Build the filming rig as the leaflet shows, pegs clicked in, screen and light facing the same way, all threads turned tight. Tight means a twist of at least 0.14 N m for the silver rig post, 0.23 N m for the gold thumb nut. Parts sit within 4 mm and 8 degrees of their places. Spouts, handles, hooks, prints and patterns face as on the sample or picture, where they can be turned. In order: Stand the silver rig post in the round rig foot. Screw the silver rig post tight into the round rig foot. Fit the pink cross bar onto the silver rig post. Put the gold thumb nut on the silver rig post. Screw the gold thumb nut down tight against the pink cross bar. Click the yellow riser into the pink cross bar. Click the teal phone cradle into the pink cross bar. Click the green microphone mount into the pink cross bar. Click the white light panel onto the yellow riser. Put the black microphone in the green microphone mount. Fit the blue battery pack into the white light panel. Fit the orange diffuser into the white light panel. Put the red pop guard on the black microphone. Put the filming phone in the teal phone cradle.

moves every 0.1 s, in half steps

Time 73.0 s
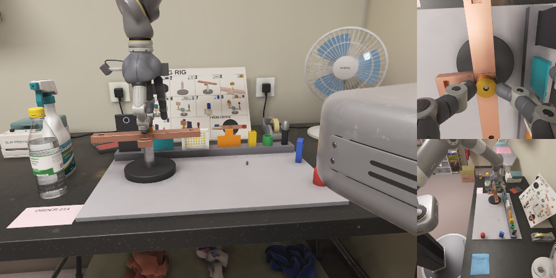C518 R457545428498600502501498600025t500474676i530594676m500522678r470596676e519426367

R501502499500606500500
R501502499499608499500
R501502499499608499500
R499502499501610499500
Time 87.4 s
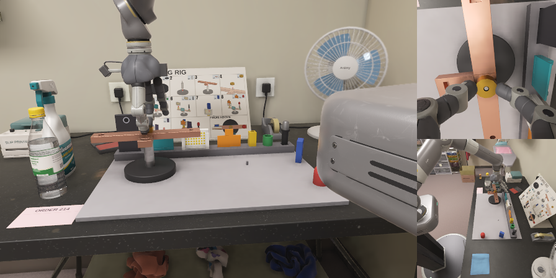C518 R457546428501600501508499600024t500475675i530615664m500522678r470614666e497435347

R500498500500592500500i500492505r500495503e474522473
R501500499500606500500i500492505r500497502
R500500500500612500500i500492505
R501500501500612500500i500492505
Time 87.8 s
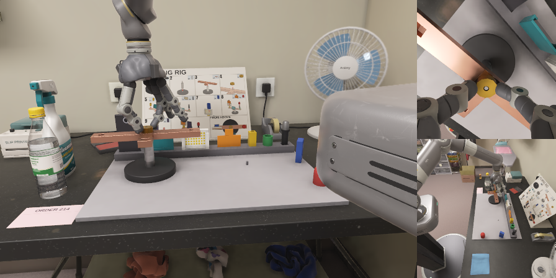C518 R457546428501600500576499565024t500475676i530606671m500522678r470606672e491440343

R501500499501612499500i500492505
R501500499501612499500e471540478
R501500501500612500500
R503500500500612500500
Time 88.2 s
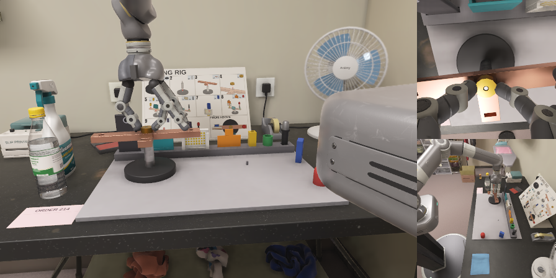C518 R457546427501600500599499485024t500475676i530598675m500522678r470606672e486448338

R503500500500610500500
R503500500499610499500e478546485
R503500500499612499500
R501502501500612500500
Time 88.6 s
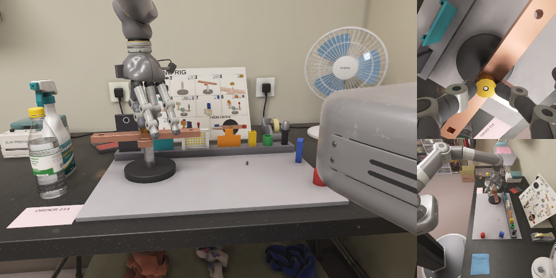C518 R456545427501600499554499416024t500474676i530598676m500522678r470606672e481458335

R503500500500612500500
R503500500499600499500t500505498m500492497r500501499
R503502500499580499500t500501500m500499500r500501500
R503500500500550500500t500498500m500501500r500501500
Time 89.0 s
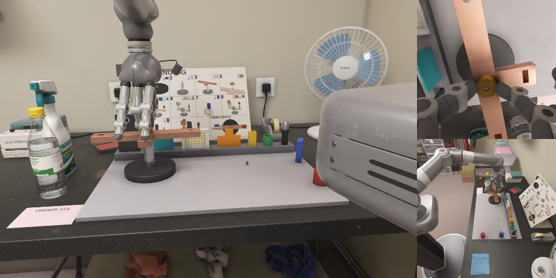C518 R456546427500600499488499401025t500474676i530598676m500523678r470604673e479465333

R503500500500522500500t500497500m500502500
Rt500496500m500503500
Rt500493500i500508496m500507500r500505497
Rt500496500i500515491r500512491
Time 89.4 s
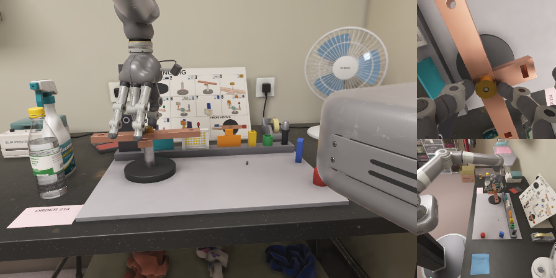C518 R457546427499600499472499404032t500471676i530598676m500526679r470605672e478466332

R500500500i500518488r500509493
Ri500514489m500501499r500509493
R500500500500486500500i500511492r500510492
R500500500500460500500i500508493
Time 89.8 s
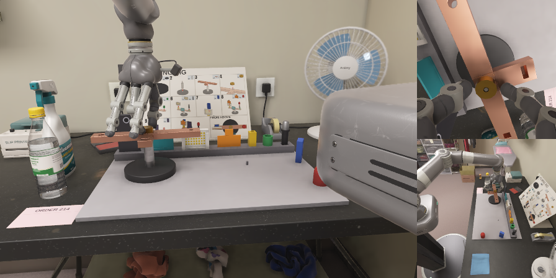C518 R457546427500600499477499403039t500467676i530618662m500530678r470619662e478466333

R500498500500432500500i500506495r500505495e506480505
R499496499500408500500
R499498499500396500500r500502498
R500498500500392500500
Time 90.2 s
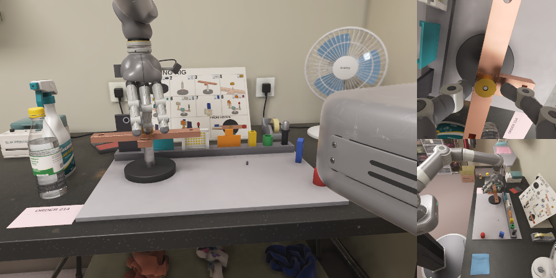C518 R456545427500600499540499409039t500467676i530624657m500530678r470624657e481459334

R501502499500398500500t500506499m500496500
R500502500501416501500
R500500500500442500500t500506500m500496501
R500498500500474500500t500505500m500496500
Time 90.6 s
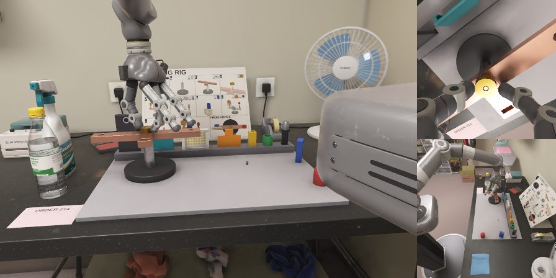C518 R456546427501600499587499451032t500472676i530624657m500527678r470625656e484452337

R500500500500494500500t500499500m500495500
R501500499m500494500
Rt500504499i500499501m500495499r500499501
Rt500509498i500494505m500491497r500493506
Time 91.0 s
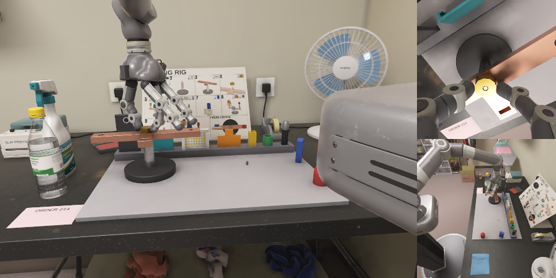C518 R457546427501600499588499453029t500471676i530624657m500523679r470625657e484451337

R500500500500502500500t500513497i500493506m500487495
R500500500500512500500i500492506m500487495r500492506
R500500500500528500500t500512497i500492506m500486495r500492506
R501500499500546500500i500492506r500492506
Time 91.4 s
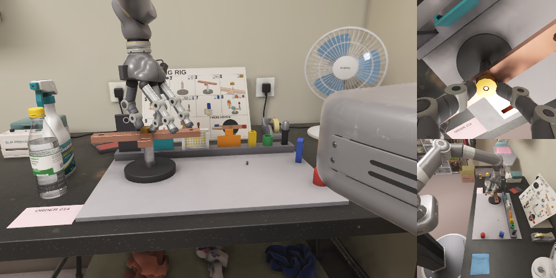C518 R456546427501600499585499447026t500474676i530616664m500523678r470617663e483453336

R501500499500558500500t500511497i500492505m500485495r500492505e488526489
R501500499500554500500i500492505r500492505
R501500499500542500500i500492505r500492505
R501500499500524500500i500492505r500492505
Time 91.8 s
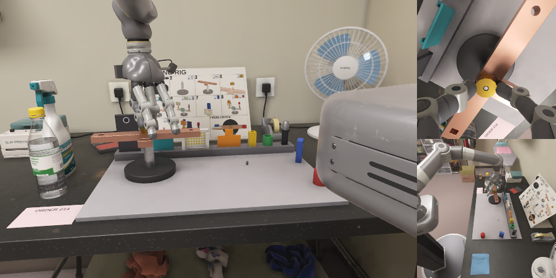C518 R456546427500600499559499419026t500474676i530606670m500523678r470607670e481457334

R501500499499510499500i500492504r500492505
hold
hold
R501500499500522500500i500497501
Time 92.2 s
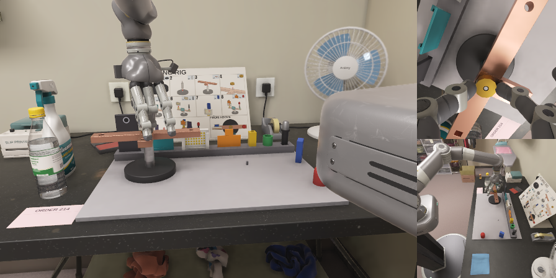C518 R456546427501600499552499415026t500474676i530597675m500523678r470598675e481458335

R501500499500550500500
R501500499500576500500
R501500499500590500500t500508497m500489496
R501500499500582500500t500503499m500496499
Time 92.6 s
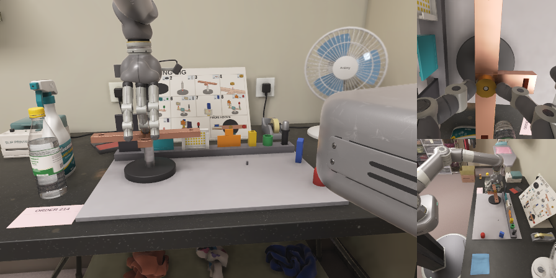C518 R456546427500600499502499400026t500473676i530595676m500523678r470598676e479463333

R501500499500562500500t500499500i500501500m500501500e491530495
R501500499499534499500t500498500m500502500
Rt500497500m500503500
R503500500499502501500t500496500m500504500
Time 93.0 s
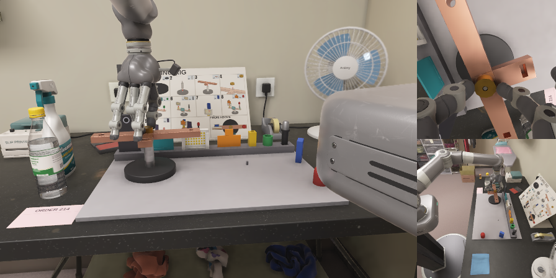C518 R456546427500600499473499404031t500470676i530596676m500525678r470598676e478467332

Rt500495500i500514492m500505500r500513492
R500500500t500497500i500517490r500520487
Ri500521486r500520487
R500500500500496500500t500501500i500515490r500514489
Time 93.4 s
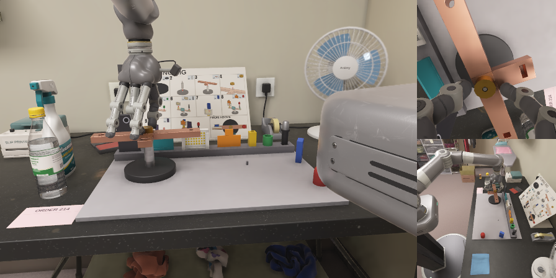C518 R456546427499600499473498404040t500467677i530610668m500530678r470612667e478467332

R500498500500476500500i500511492r500508493
R500498500500454500500i500506495r500505496
R500498500500432500500
R501498501500414500500i500501499r500501499
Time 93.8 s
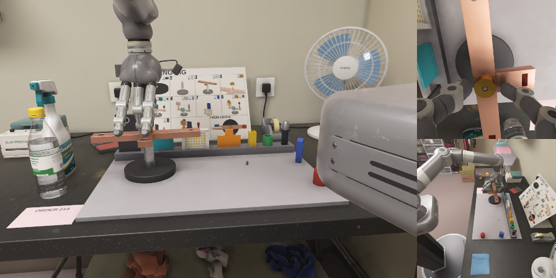C518 R456546427500600498497498400039t500467676i530623659m500530678r470624657e479463333

R500498500501406501500i500504497e510466507
R500498500501404501500r500501499
R501498499500406500500i500502498r500504496
R501498501500406500500
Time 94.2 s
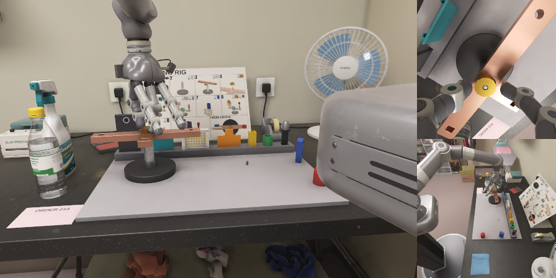C518 R456545427501600499564499423039t500468676i530625657m500530678r470622660e482455335

R501500501500404500500
R500502500500408500500t500506500m500495500r500502498
R500502500501424501500m500494500e510478507
R500500500501444501500t500507500m500494500
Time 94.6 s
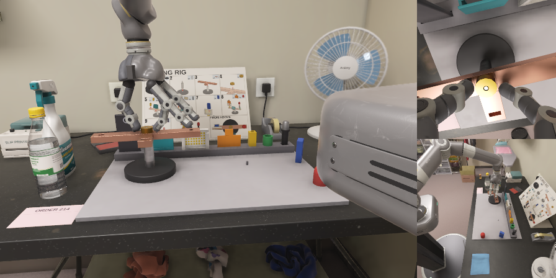C518 R457546427501600500599499489032t500471676i530625657m500527678r470621660e486448338

R500500500500470500500t500506500m500494500
R500500500t500502500m500494500
Rt500503498i500499501m500496498
Rt500507497i500495504m500491496r500501499
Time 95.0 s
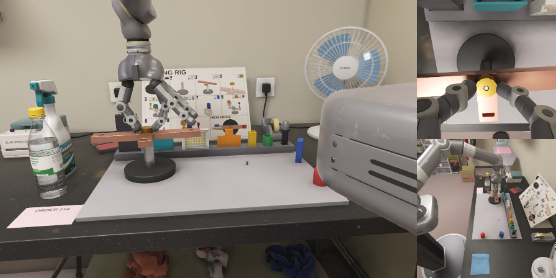C518 R457546427501600500600499502026t500474677i530625657m500523679r470621660e486447338

R500500500500504500500t500511496i500493506m500486494r500496503
R500498500500520500500i500493506m500485495r500493506
R500498500500542500500i500492506r500493505
R500498500500564500500i500492506r500495504
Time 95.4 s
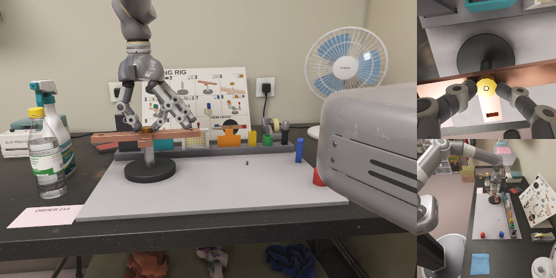C518 R456546427501600500599499486024t500475676i530617664m500523678r470613667e485448338

R501498499500580500500i500492506r500496503
R501500499500586500500i500492505r500494504
R501500499500584500500i500492505r500497502
R501498499499570499500i500493504e487532491
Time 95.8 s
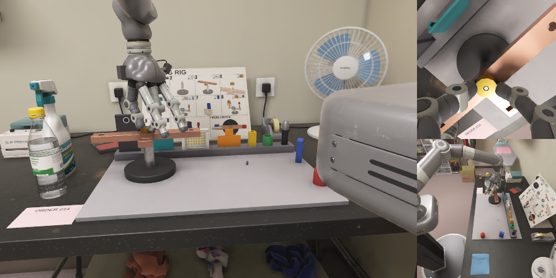C518 R456546427500600499572499430024t500475676i530606671m500522678r470607671e482454335

R501500499499552499500i500493504r500499500
R501500499500528500500
Ri500496502r500497501
R503498500500500500500i500497501r500495503
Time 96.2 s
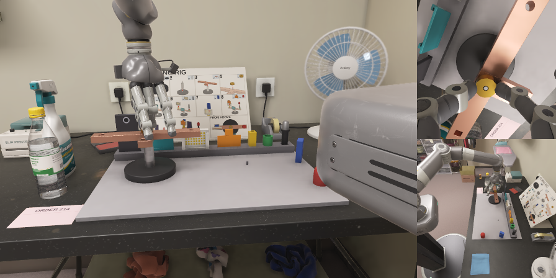C518 R456546427500600499552499415024t500474676i530600674m500522678r470605671e481458334

Ri500497501r500494503
R501498499500504500500i500497501r500494503
R501500499500522500500
R501500499499546499500i500498501r500496501
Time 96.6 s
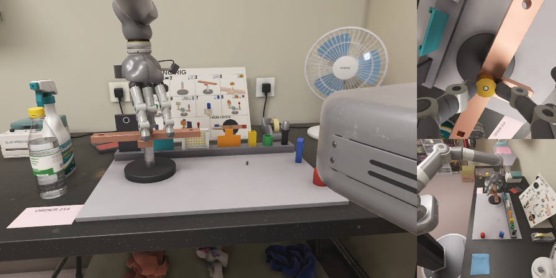C518 R456546427500600499545499411024t500474676i530596676m500522678r470599675e481459334

R501500499499574499500
R501500499500590500500t500508498m500490497r500498501
R501498499500582500500t500503499i500501500m500497499r500502500
R501498499500562500500t500499500m500501500
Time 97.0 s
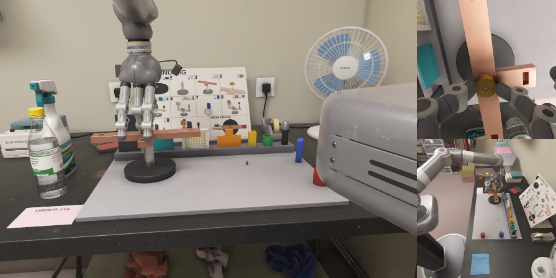C518 R456546427500600499488499401025t500474676i530595676m500522678r470596676e479465332

R501500499499534499500t500498500m500502500
Rt500497500m500503500
Rt500497500m500504500
Rt500495499i500514492m500506500r500513492
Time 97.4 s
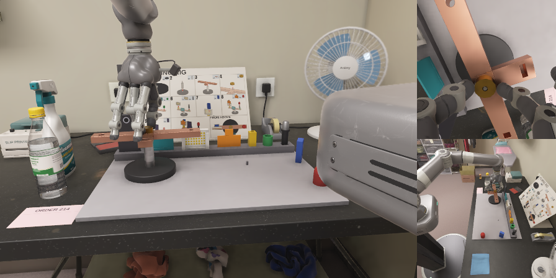C518 R456546427500600499473499404032t500470676i530596676m500525678r470598675e478467332

Ri500517490r500520487
Rt500498500i500516490r500520487
R501500501500496500500i500515489r500514490
R501500501501478501500i500512491r500508493e500498500
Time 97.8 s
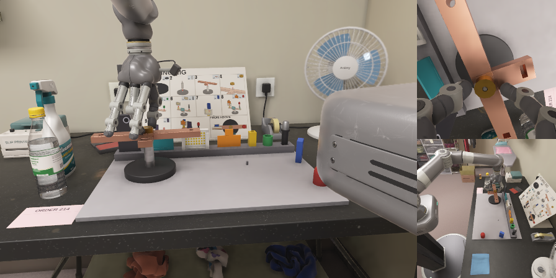C518 R456546427500600499474499403039t500467676i530615665m500530678r470620661e478466333

R500498500501454501500i500509493r500504496
R501498499500430500500r500503497
R500496500500414500500
R500498500500406500500
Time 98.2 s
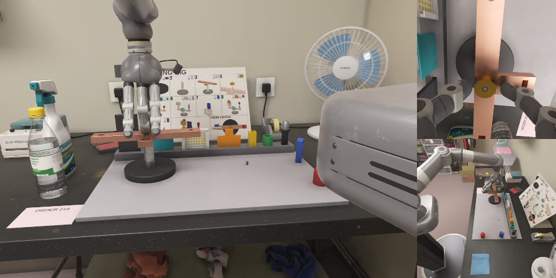C518 R456546427500600499523499403039t500467676i530624657m500530678r470621661e480461333

R500498500500404500500r500505496
R500498500500404500500
R501500501500406500500r500503497e513470509
R500500500500406500500
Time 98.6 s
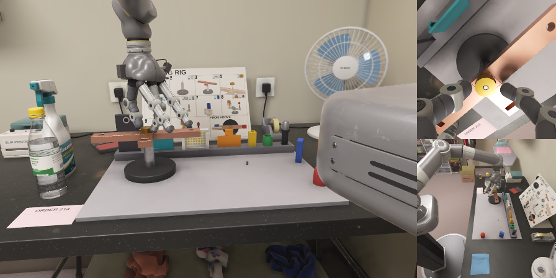C518 R457545427501600499583499444039t500467676i530624657m500530678r470625657e483453336

R500502500500408500500t500505500m500496500
R501500501500422500500t500506500m500495500
R501500499500444500500t500506500m500495500
R500500500500470500500t500506500m500495500
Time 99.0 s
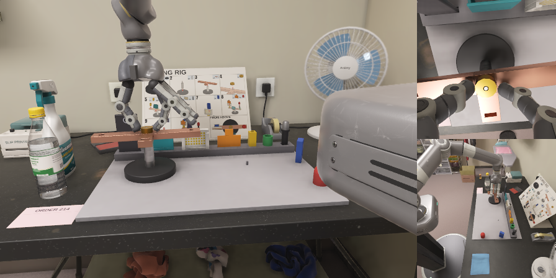C518 R457546427502600500600498495032t500471676i530624657m500526678r470625657e486447339

Rt500502500m500495500
Rm500499500
R501500499t500505498i500499501m500494498r500498502
R501500499500504500500t500509497i500495504m500488496r500493506
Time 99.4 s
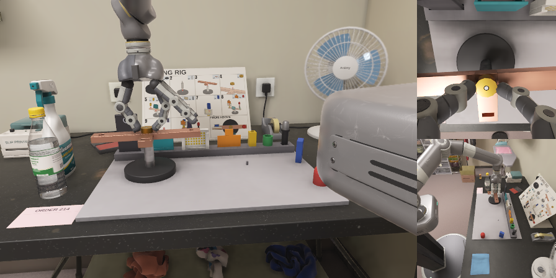C518 R456546427501600500600499503027t500473676i530624657m500524678r470625657e487446339

R500500500500520500500t500511496i500491507m500485494r500493506
R500500500500542500500i500492506m500486495r500492506
R500500500500564500500t500511497i500492506m500486495r500492506e485526486
R500498500500582500500i500492505r500492506
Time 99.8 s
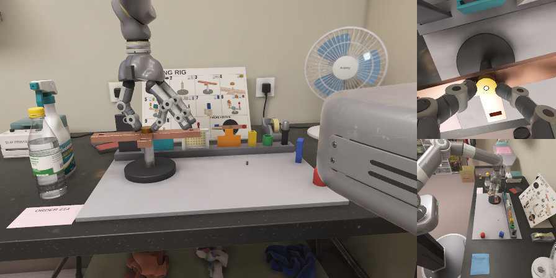C518 R456546427501600500596499474025t500474676i530615665m500522678r470615665e485450337

R501500499500588500500i500492505r500492505
R503500500500586500500i500492505r500492505
R503500500500572500500i500492505r500492505
R503500500500552500500i500492505r500492505
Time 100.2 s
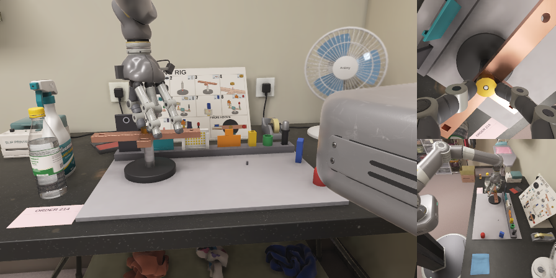C518 R456546427501600499567499426024t500474676i530606671m500522678r470606670e482456335

R503500500500528500500i500492504r500492504
R504500501499510499500
hold
Ri500497501r500497501
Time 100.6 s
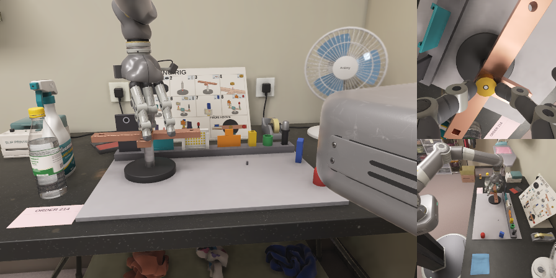C518 R456546427500600499553499415024t500475676i530597675m500522677r470597675e481457335

Rt500508498i500498501m500490497
R503500500500498500500t500503499i500501500m500497499r500501500
R503498500500496500500t500499500m500501500
Rt500498500m500502500
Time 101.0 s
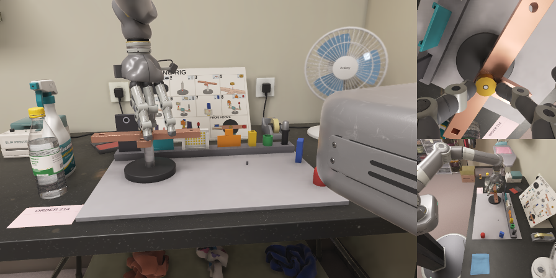C518 R456546427500600499554499416026t500473676i530597676m500523678r470597675e481457335

R503500500500504500500t500497500m500503500
R503502500497504497500t500496500m500504500
R501506501494502495500t500501499i500527481m500496500r500527482
R500508503t500501499m500496500
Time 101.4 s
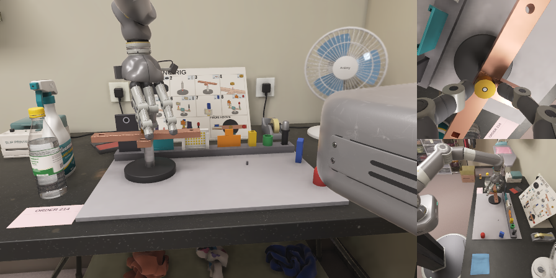C518 R457546427503600496552495415030t500471676i530611667m500524678r470613667e482458337

Rt500501500m500496500
R500504500i500508494m500496500
Rm500496500
hold
Rt500501500m500499500
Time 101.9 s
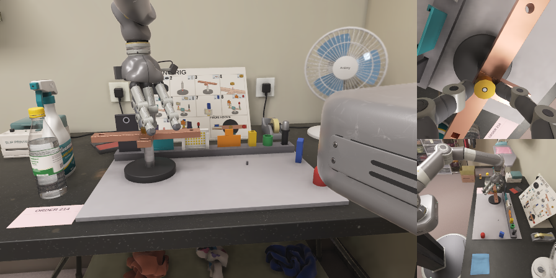C518 R457546427503600496552495415028t500471676i530625657m500522678r470623659e482458337

Rt500511497i500496503m500485495r500499500
R499504501500502500500t500521492i500493506m500470487r500496503
R500504500500508500500t500528488i500493506m500461479r500493506
R500502500500516500500t500526489i500492506m500462480r500494505
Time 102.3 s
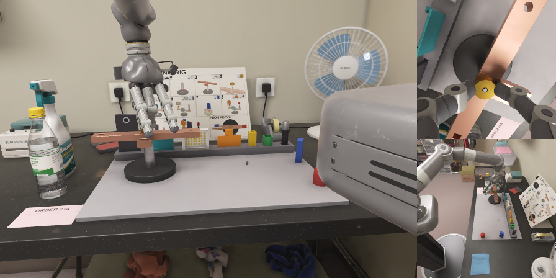C518 R457547427503600496548495413023t500474675i530618663m500520677r470615666e482459337

R500502500500524500500t500526489i500492506m500462480r500495504e496514493
R500502500501528501500i500492506r500495503
R500502500501530501500i500492505r500496503
R500502500499530501500i500492505
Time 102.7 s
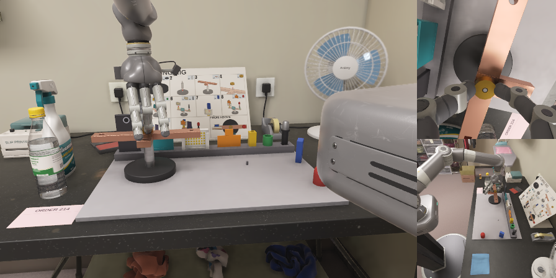C518 R456547427502600495531495405023t500474675i530608670m500520677r470607671e481461337

R500502500500530500500i500492505r500501499
R500502500500532500500i500492504
R500502500500530500500
R500502500500520500500
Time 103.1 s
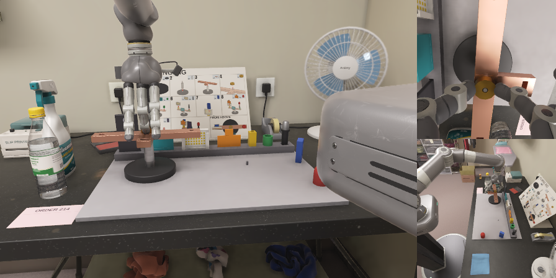C518 R456547427501600495512495401023t500474675i530599675m500520677r470603673e480463337

Ri500496502
hold
hold
R500502500500512500500
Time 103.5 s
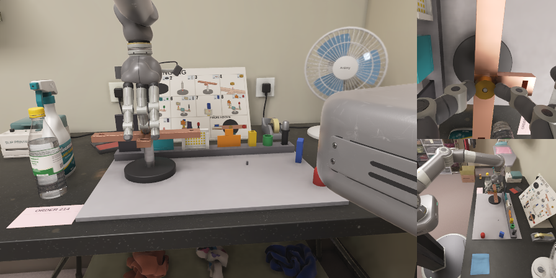C518 R456547427501600495511495401023t500474675i530595676m500520677r470603674e480463336

R500502500500520500500
R500502500501524501500
R500502500501522501500
R500502500500516500500
